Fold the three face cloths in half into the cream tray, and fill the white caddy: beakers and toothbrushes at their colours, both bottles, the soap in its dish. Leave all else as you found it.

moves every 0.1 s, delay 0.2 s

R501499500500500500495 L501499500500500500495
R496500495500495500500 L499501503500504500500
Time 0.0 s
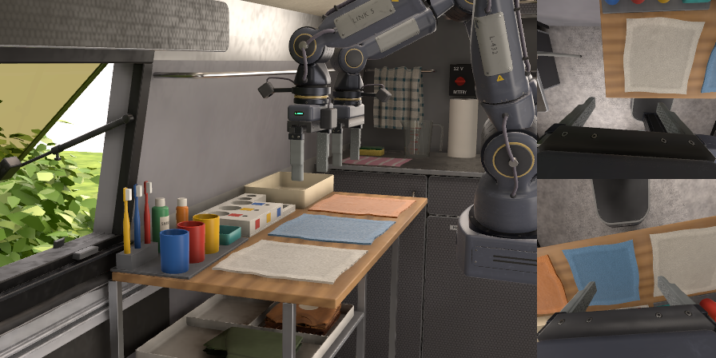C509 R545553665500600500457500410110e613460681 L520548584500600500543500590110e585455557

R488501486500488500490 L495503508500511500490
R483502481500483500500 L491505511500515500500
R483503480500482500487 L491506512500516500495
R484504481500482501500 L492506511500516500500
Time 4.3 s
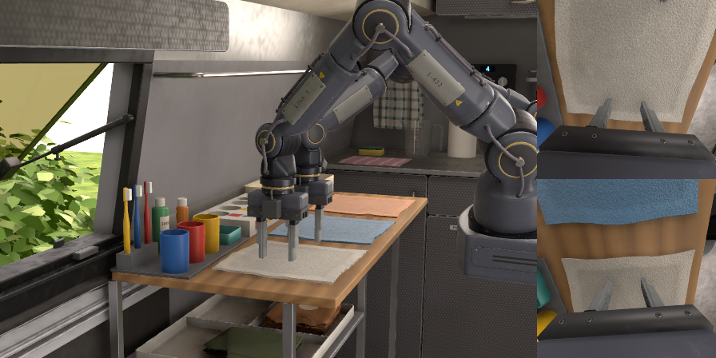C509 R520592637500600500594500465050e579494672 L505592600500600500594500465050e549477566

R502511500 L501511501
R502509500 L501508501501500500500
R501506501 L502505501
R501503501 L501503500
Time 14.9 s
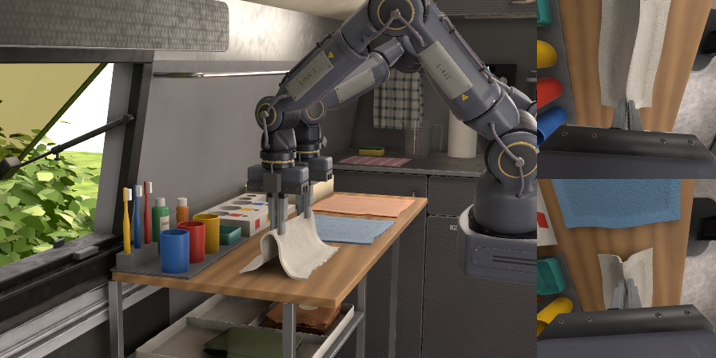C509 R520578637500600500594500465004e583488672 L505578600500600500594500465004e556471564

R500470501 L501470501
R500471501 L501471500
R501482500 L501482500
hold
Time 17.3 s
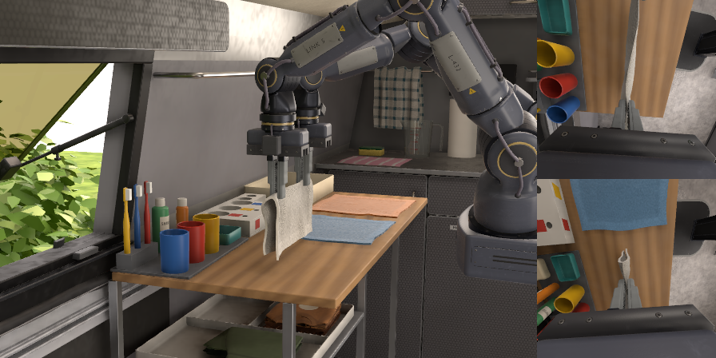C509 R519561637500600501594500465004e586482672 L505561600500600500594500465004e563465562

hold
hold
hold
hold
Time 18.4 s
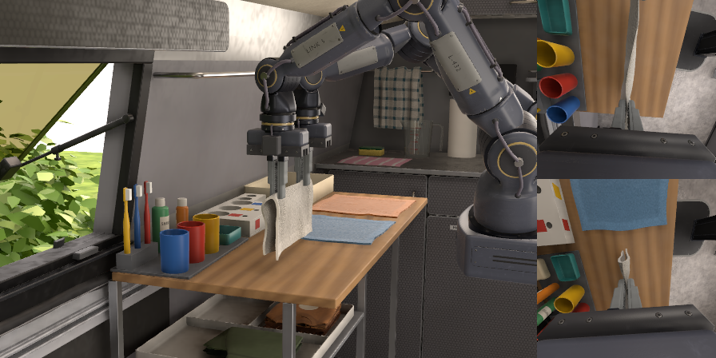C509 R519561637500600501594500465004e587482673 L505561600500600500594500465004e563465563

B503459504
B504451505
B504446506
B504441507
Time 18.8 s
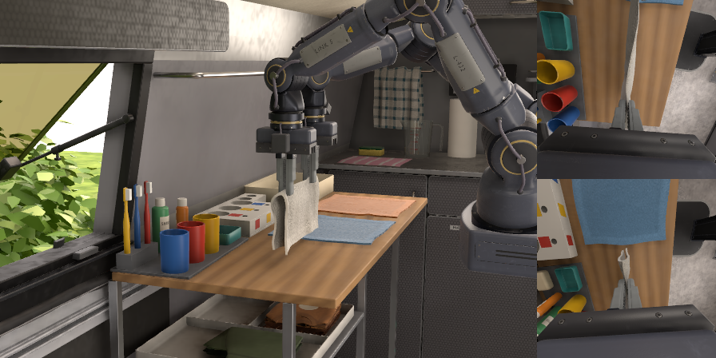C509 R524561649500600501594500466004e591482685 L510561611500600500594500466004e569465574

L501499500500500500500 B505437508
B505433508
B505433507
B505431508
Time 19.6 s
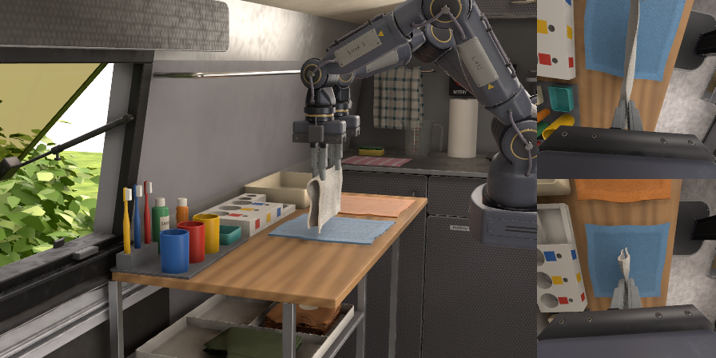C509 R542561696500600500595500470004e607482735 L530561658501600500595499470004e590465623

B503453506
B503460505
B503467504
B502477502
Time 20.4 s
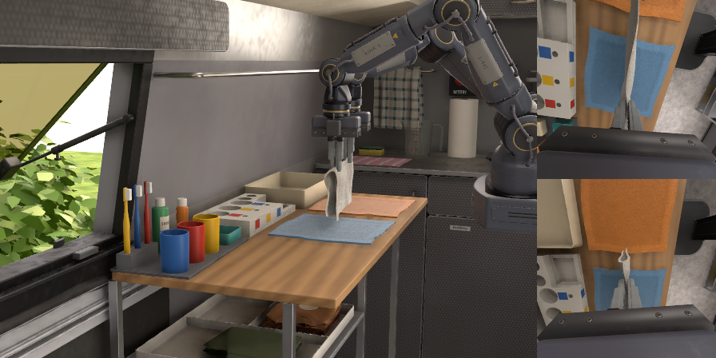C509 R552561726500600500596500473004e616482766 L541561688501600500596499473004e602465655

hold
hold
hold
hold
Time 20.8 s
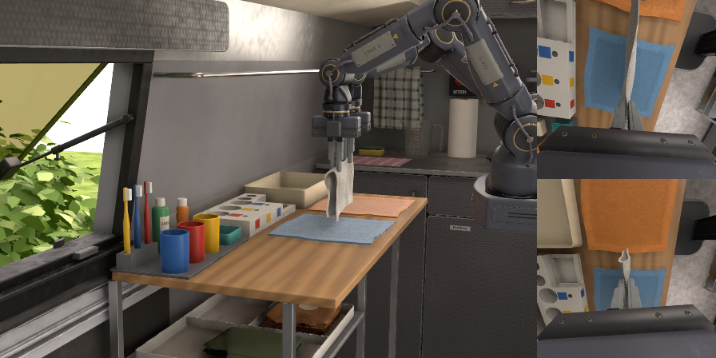C509 R552561726500600501596500473004e616482766 L541561687501600500596499473004e602465655

hold
hold
hold
hold
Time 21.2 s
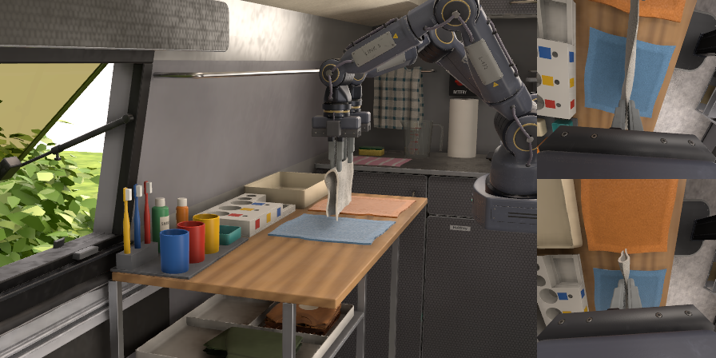C509 R552561726500600501596500473004e616482766 L541561687501600500596499473004e602465655

hold
hold
R507496519501500503500 L506496518501500504500
R512494536502501507500 L511494536502501507500
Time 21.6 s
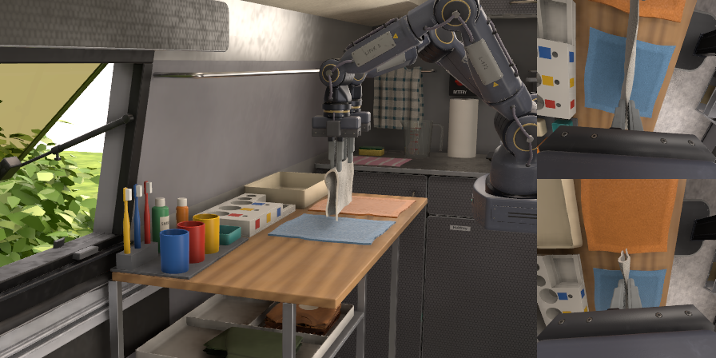C509 R552561726500600501596500473004e616482766 L541561687501600500596499473004e602465655

R514492544502501508500 L514492544502502508500
R512493542503501508500 L512492542502501508500
R510493540503502508500 L509493540503501508500
R509494538502502508500 L508494539503501508500
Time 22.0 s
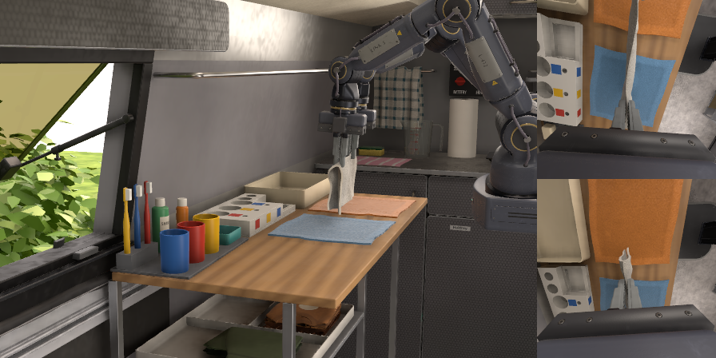C509 R556559738492600503596508472004e623474775 L545559700493600502595508471004e604463658

R509494539503501508500 L507494539503501508500
R508494538503501508500 L506495538503502508500
R506494536503502508500 L504495536503502508500
R505495535503502508500 L502495536503501509500
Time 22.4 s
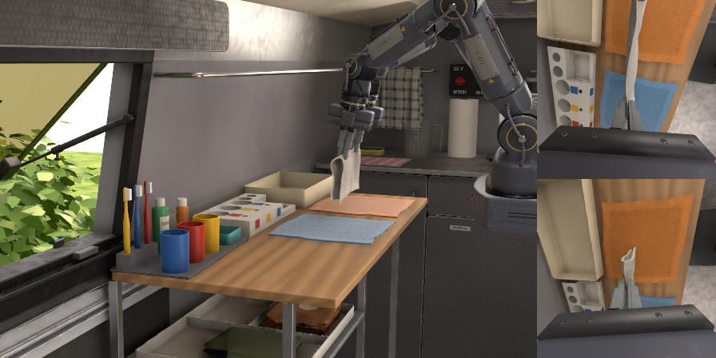C509 R560557755481598507593520470004e634466784 L548557717481598506593520470004e606461663

R504496533503501508500 L502496534502501509500
R503496532503501508500 L501496533502502508500
R503497530503502508500 L500497531503502508500
R501498530503502508500 L498497531503501508500
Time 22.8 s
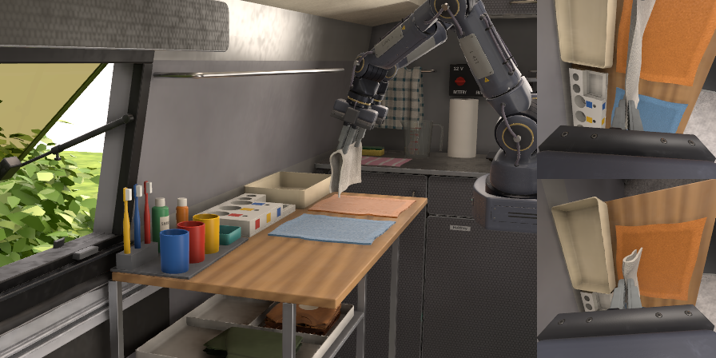C509 R561555771469595511589533469004e643462790 L549555733469595510589532469004e605461670

R497497531503501509500 L495497531503501509500
R493497533503500510500 L492498533503500509500
R489498534503500509500 L488498534504500509500
R483498536504500509500 L483498536504500510500
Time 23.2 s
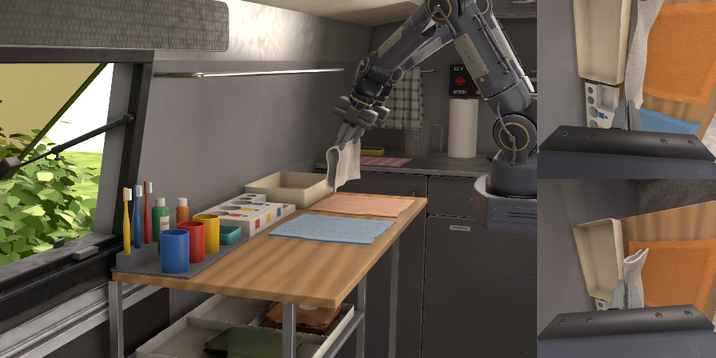C509 R561554784458589516584545469004e649459793 L547554747458590515584544469004e604461679

R478498535504500510500 L478498534504500510500
R475497532504500510500 L476498532504500510500
R474497527504500510500 L475497527504500510500
R474497520503500509500 L475497520503500509500
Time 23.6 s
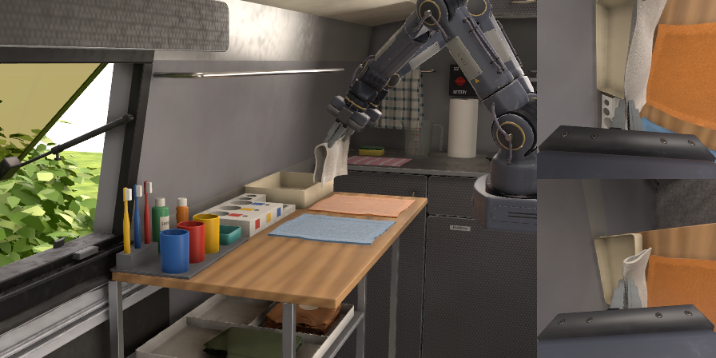C509 R554554800447582520577557472004e649460796 L540554762447582519577557472004e602464692

R475498514502500507500 L475498514502500507500
R475499511502500505500 L475500510502500505500
R476501509502500503500 L475501508502500504500
R476503509501500503500 L475502508
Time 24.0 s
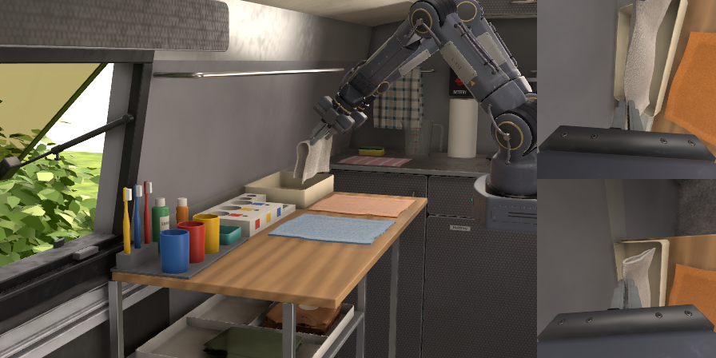C509 R542553810437574523570567474004e643464796 L528553772437574523570567474004e599469701

R477504509501500503500 L477504508501500503500
R476504508501500503500 L477505508501500503500
R477505508501500503500 L477506508501500503500
R477506509502500504500 L476507508502500503500
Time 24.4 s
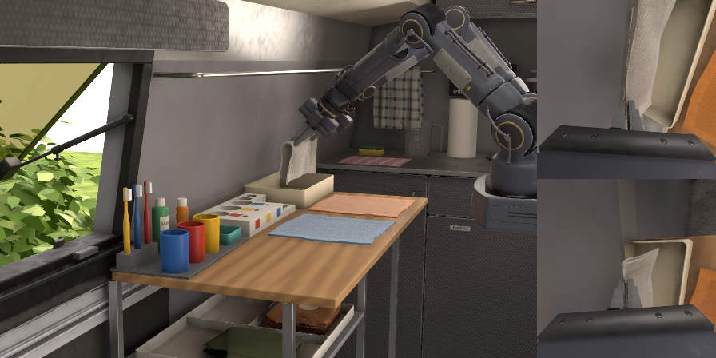C509 R531555814434571524567570476004e635469797 L517555776434571524567570476004e594475705

R477507509502500504500 L477507508502500504500
R478506507501500503500 L479506507
R488503504 L488504504500500502500
R497500501
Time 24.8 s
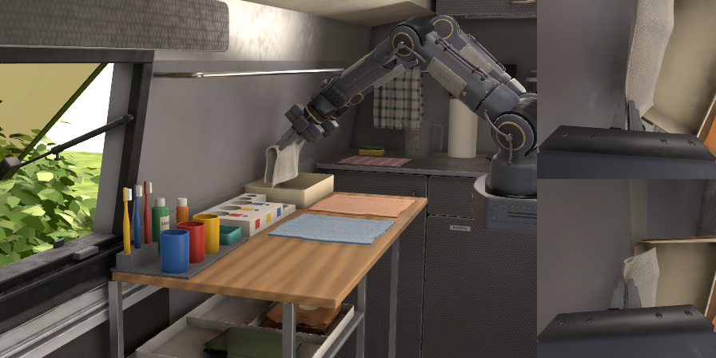C509 R520558818431568526564573477004e627476797 L507558780431568525564573477004e590483710

L501498499
L501498499
hold
hold
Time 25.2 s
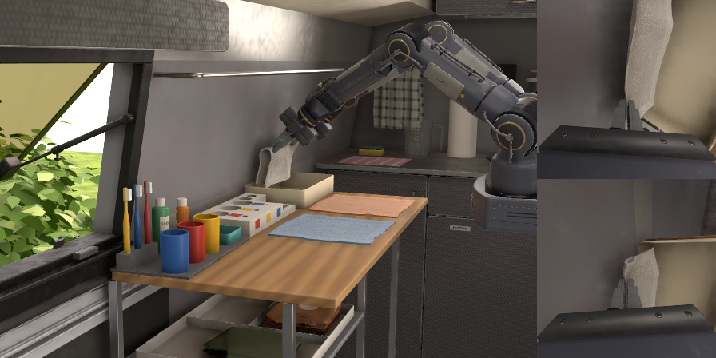C509 R517559819431567526563574477004e625479798 L503559782430567525563574477004e588486711

hold
R501499499 L501499499
hold
hold
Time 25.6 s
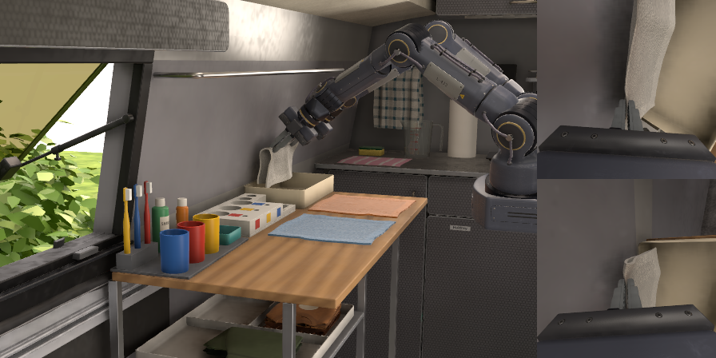C509 R517559819431567526563574477004e625479798 L503560782430567525563574477004e588486711

R500499499
hold
hold
L501499499
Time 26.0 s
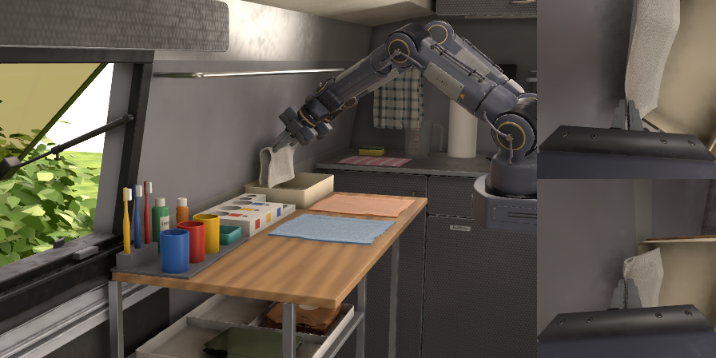C509 R517559819431567526563574477004e625479798 L503560782430567525563574477004e588486711

hold
hold
hold
hold
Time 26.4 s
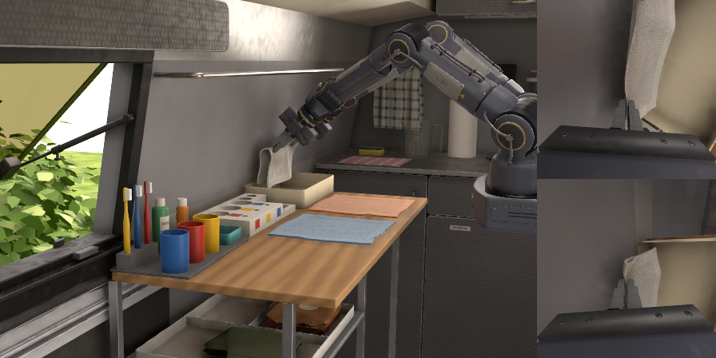C509 R517560819431567526563574477004e625479798 L503560781430567525563574477004e588486711

hold
hold
hold
hold
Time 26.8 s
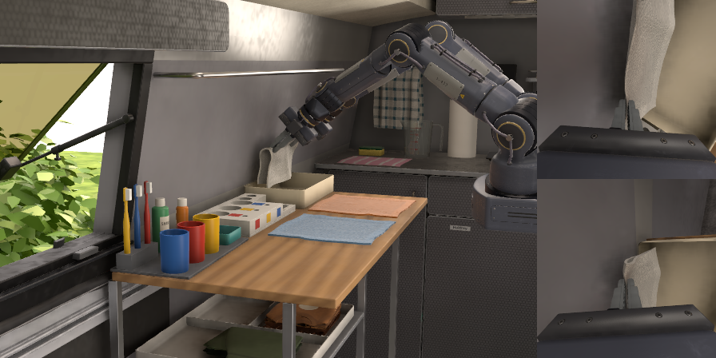C509 R517560819431567526563574477004e625479798 L503560781430567525563574477004e588486711

hold
hold
hold
hold
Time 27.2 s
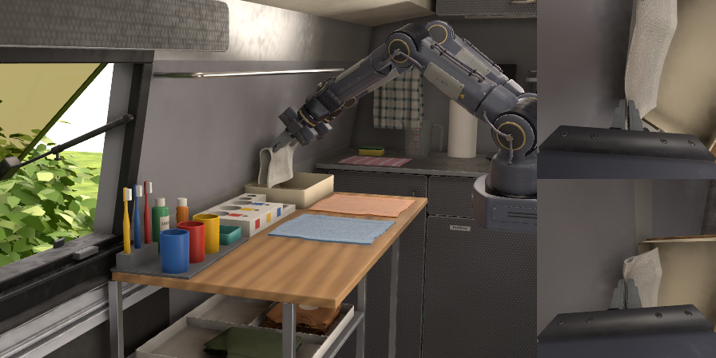C509 R517559819431567526563574477004e625479798 L503560781430567525563574477004e588486711

R493500499500500501500 L493501499501501501500
R486502500 L485503499
R485505500 L484504499
R488505499 L487504499
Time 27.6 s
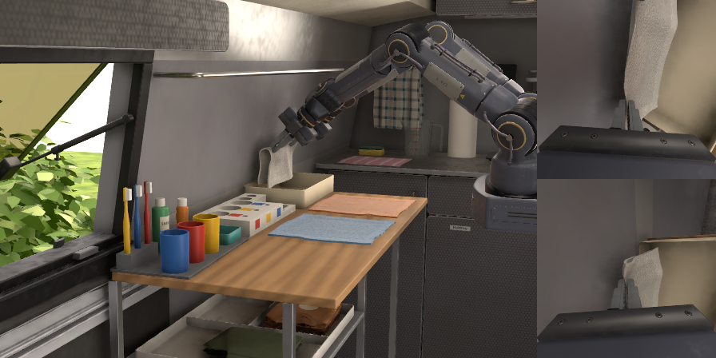C509 R516559819430567526563574477004e624480799 L502560781430567526563574477004e587487711

R491504499 L491504499
R493504499 L494505498
R496506498 L496505499
R498506498 L498506499
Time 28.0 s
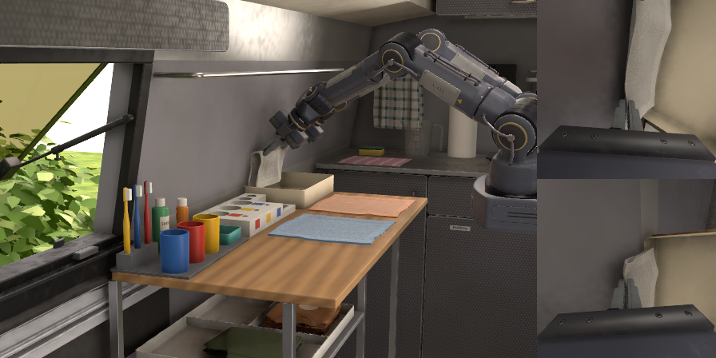C509 R510562819430567526563574477004e620486799 L496562781430567526563574477004e584492711

R502507498500500500500 L502507498500500500500
R505508498500500499500 L505507497500500499500
R508508497500500498500 L508508497500500498500
R510508496499500498500 L510508496499500498500
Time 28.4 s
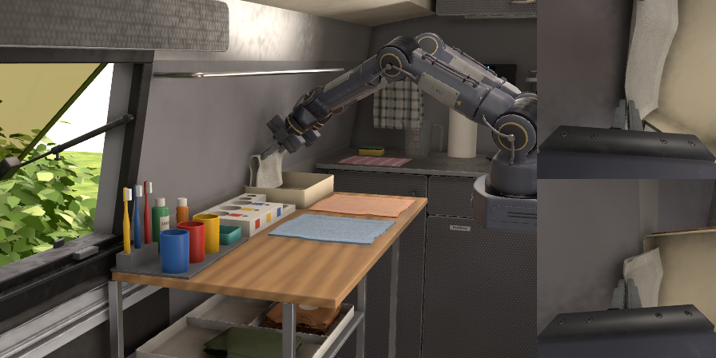C509 R508565819430567526563574477004e619488799 L495565781431567526563574477004e583494711

R511509496499500497500 L511509496498500497500
R510509496498500495500 L511509497498500495500
R511510496498500494500 L511510496498500494500
R511510496498500495500 L511509495498500494500
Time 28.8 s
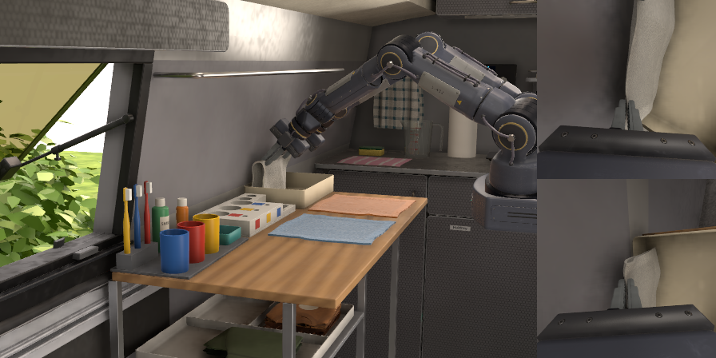C509 R512569817433570525566571476004e619487799 L498569780433570525566571475004e583493711

R512510495498500494500 L511509495498500494500
R512509494498500494500 L511510495498500494500e494506494
R513510495497500493500 L513511495498500494500e494506494
R513510495497500493500 L513511495497500493500
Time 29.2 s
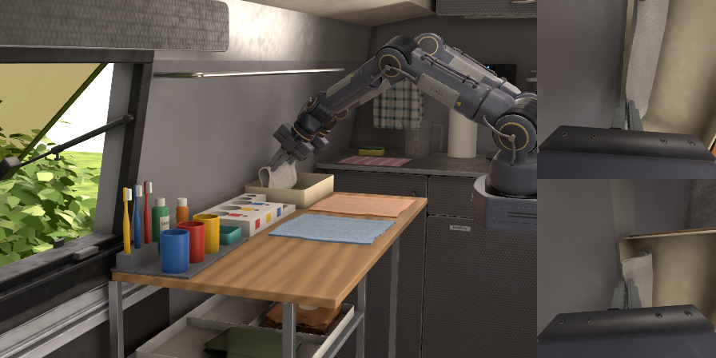C509 R516574816439576522572565474004e619488802 L503574778440577523572564474004e582494709

R514512495497500493500 L514511495497500492500
R514512494497500492500 L514511495497500492500
R513511495497500492500 L513511494497500493500
R513511496498500493500 L513512494498500493500
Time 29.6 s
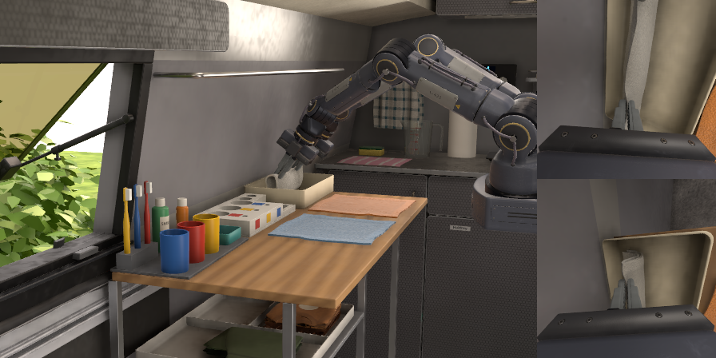C509 R522579814447583519578556471004e620490804 L508579776448583519578555471004e580496707

R513511495498500493500 L513512495498500492500
R513511495497500492500 L513511495497500492500
R513511495497500491500 L513511495496500492500
R512511495497500492500 L512510495497500492500
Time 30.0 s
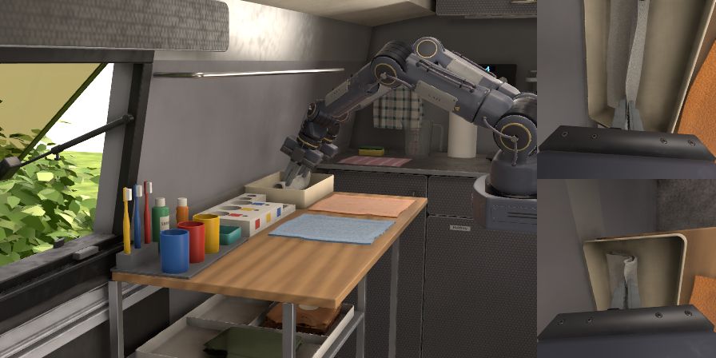C509 R527584812457589516583546470004e620491806 L513584774457589517583546469004e578498706

R511510496497500492500 L511510495497500492500
R509508496497500492500 L510509496497500492500
R509508497497500492500 L509508497497500493500
R508507497497500493500 L507507497498500493500
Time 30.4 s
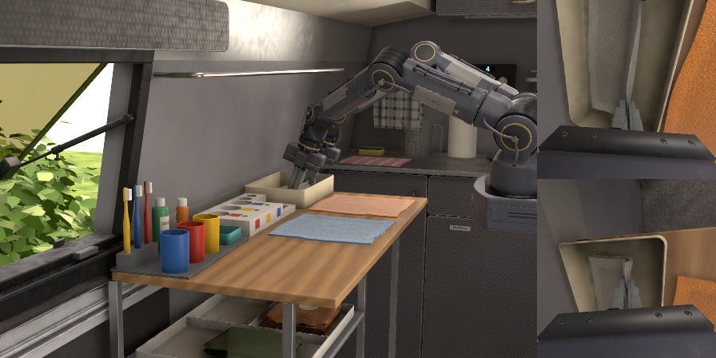C509 R532590810468594512588534468004e619495808 L518589772469594512588534467004e576501706

R507506497498500494500 L506507497498500493500
R505505497498500494500 L506505497498500494500
R504503498
R502500499499500498500 L502501499499500498500
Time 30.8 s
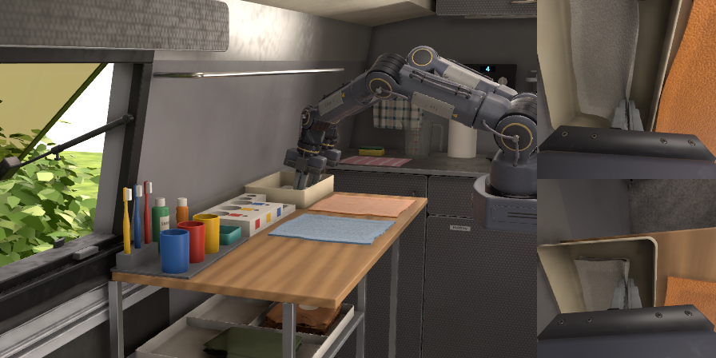C509 R535593809478597508591523467004e617499809 L521593771479597508591523466004e575505707

hold
hold
hold
hold
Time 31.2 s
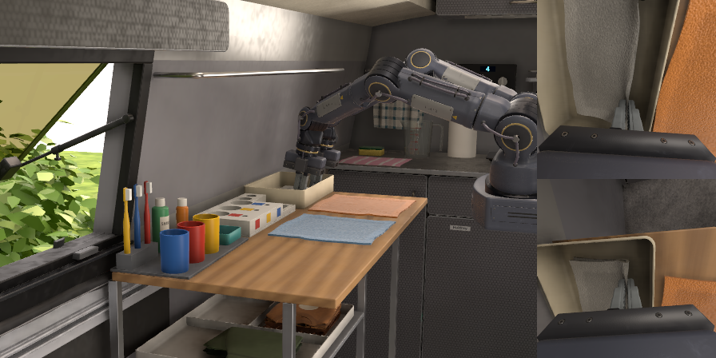C509 R536594808482598506592519466004e616500809 L522594771482598507592519466004e575507707

R501500500501500500518 L501499500500500501518
R501500501 L501498500
hold
R501499500500501500500 L502499499
R501498500
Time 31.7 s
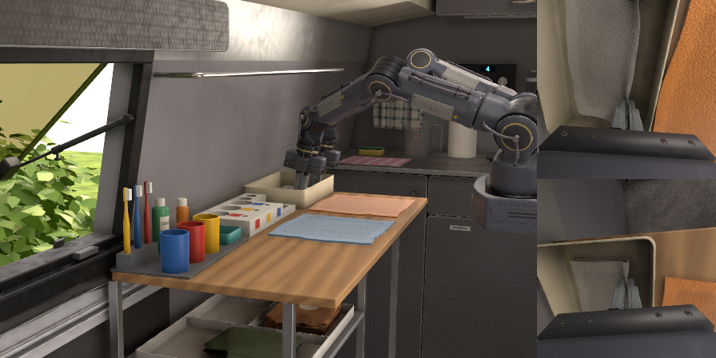C509 R536594809482598507592520466004e616500808 L522594771481598507592520466004e575506707

L501498499
hold
R501497499 L501497499
R502493499500500501500 L501493499500500501500
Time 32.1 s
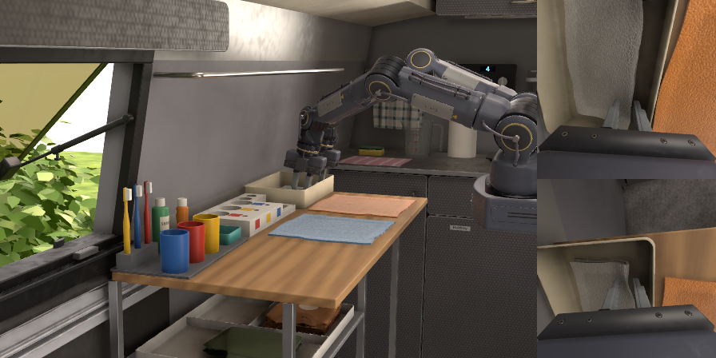C509 R536594809482598507592520466022e616500808 L522593771481598507592520466022e575506707

R502487499501500502500 L502487499
R502482499501500502500 L502482499501500502500
R503480498501500502503 L503480499501500503503
R504480498501500503500 L504481498501500503500
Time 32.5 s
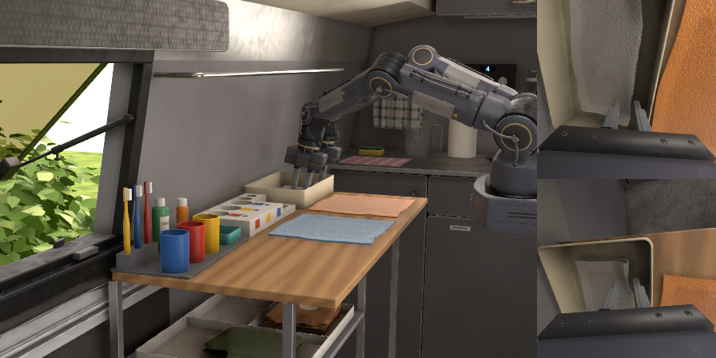C509 R536590809480598508591522466022e618497808 L522590771480598507592521466022e575504707

R504481499501500503505 L504481498501500503505
R505483499501500503500 L504482498501500503500
R505483498502500504503 L505483498502500504503
R506482497502500504500 L507483497502500504500
